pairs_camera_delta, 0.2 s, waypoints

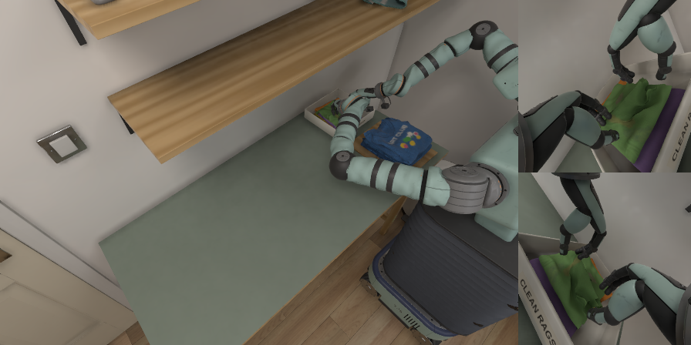R 425 -292 1296, -13 48 86, -83 -54 17, 35, tips 13 15 105, 18 63 105, 3 63 105. L 339 -244 1275, 6 47 88, 32 83 -46, 20, tips 13 -24 104, 18 -57 106, 3 -56 105. Base. Camera 1720, -7 -62 -78

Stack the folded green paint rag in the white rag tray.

R: position x=+0 y=+0 z=+0 grip=+1 thumb thumb_x=+0 thumb_y=+0 thumb_z=+0 index index_x=+0 index_y=+0 index_z=+0 middle middle_x=+0 middle_y=+0 middle_z=+0 | L: position x=+4 y=+4 z=-4 rotation rx=+0.0 ry=+0.1 rz=+0.0 grip=+9 thumb thumb_x=+0 thumb_y=+5 thumb_z=+0 index index_x=-1 index_y=-2 index_z=+0 middle middle_x=+0 middle_y=-4 middle_z=+0 | base forward=+0 left=+0 turn_left=+0.0
